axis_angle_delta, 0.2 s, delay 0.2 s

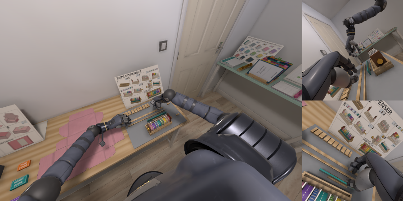R 478 -348 138, -10 6 -99, 99 -10 -10, 19, tips 15 29 125, 23 64 125, 7 63 125, -10 40 66, -22 39 60. L 498 -113 114, -6 -71 -71, 6 70 -71, 5, tips 15 -36 125, 21 -56 125, 4 -57 125, -13 -58 122, -28 -59 109. Base. Head -34 49. Camera 115 -44 760, 55 -37 -75, -57 -83 0

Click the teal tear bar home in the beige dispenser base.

right position: 0.3 0.9 -3.0; rotation: -0.98 0.18 0.12 2.7; gripper: 0.7; thumb: 0.1 0.6 -0.1; index: 0.0 -0.5 -0.1; middle: 0.0 -0.3 -0.1; ring: 0.0 0.0 0.0; little: 0.1 0.1 -0.1
left position: 0.0 0.0 0.0; gripper: 0.5; thumb: 0.0 0.0 0.0; index: 0.0 0.0 0.0; middle: 0.0 0.0 0.1; ring: 0.0 -0.1 0.0; little: 0.0 0.0 0.0
base: 0.0 0.0 0.0
head: 0.1 0.0
